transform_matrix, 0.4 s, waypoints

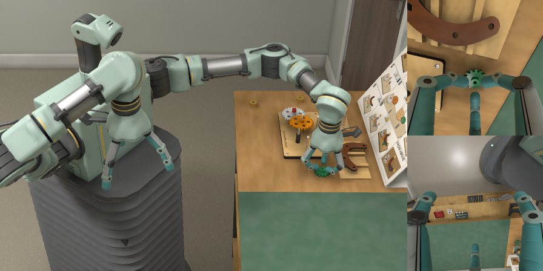R 333 -190 311, 0 0 -100, 0 100 0, 142, tips 0 -82 147, 71 41 147, -71 41 147. L 555 354 17, 0 0 -100, 98 -19 0, 24, tips 0 19 133, 18 -10 133, -18 -10 132. Base. Camera 1038 -871 1163, -47 63 -63, 81 59 -1
right matrix: -1.000 0.000 -0.002 0.333 0.000 1.000 0.001 -0.190 0.002 0.001 -1.000 0.311; gripper: 0.142; thumb: 0.000 -0.082 0.147; index: 0.071 0.041 0.147; middle: -0.071 0.041 0.147
left matrix: 0.187 0.982 -0.002 0.555 0.982 -0.187 0.003 0.354 0.002 -0.003 -1.000 0.017; gripper: 0.024; thumb: 0.000 0.019 0.133; index: 0.018 -0.010 0.133; middle: -0.018 -0.010 0.132
base: 0.000 0.000 0.000

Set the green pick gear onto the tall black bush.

right matrix: -1.000 0.000 -0.002 0.333 0.000 1.000 0.001 -0.189 0.002 0.001 -1.000 0.311
left matrix: 0.187 0.982 -0.002 0.555 0.982 -0.187 0.003 0.355 0.002 -0.002 -1.000 0.002; gripper: 0.011; thumb: 0.000 0.013 0.133; index: 0.011 -0.006 0.132; middle: -0.012 -0.007 0.132
